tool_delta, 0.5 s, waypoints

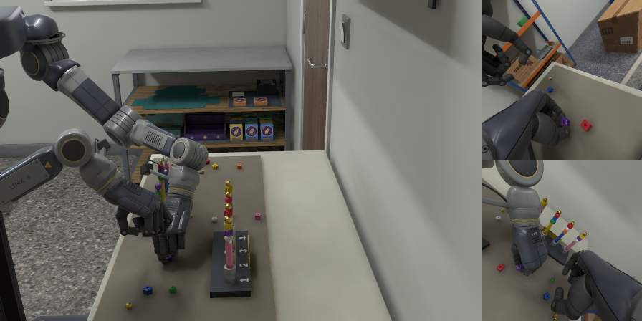R -209 572 952, 0 100 0, 100 0 1, 14, tips 17 26 106, 17 68 108, 7 44 74, -10 40 66, -21 39 59. L -184 678 1043, 0 100 0, 34 0 94, 5, tips 15 -33 124, 15 -62 126, 6 -44 74, -10 -40 66, -21 -39 59. Base. Camera 1462, -1 39 92, 100 3 0

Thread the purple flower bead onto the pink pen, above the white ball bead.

R500500500t500500500m500500500r500500500l500500500 L502505485500500498495t501492497i501508498m500500495r500500495l500500496 B500500500
